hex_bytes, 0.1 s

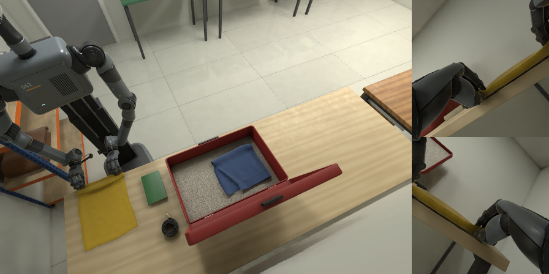R -771 1149 396, 33 56 -76, 22 -83 -52, 1, tips 18 41 122, 24 58 125, 6 59 125, -13 52 122. L -594 1152 479, 33 57 -75, -23 82 53, 1, tips 16 -40 122, 24 -57 124, 6 -59 124, -13 -53 121. Base. Camera 1172, -3 85 53, 100 4 0

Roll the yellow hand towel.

80580C80285A7FB7FAFFF8008008008008008008008008008008008008067F280679B7F580FFFF800800800800800800800800800800800800800800800
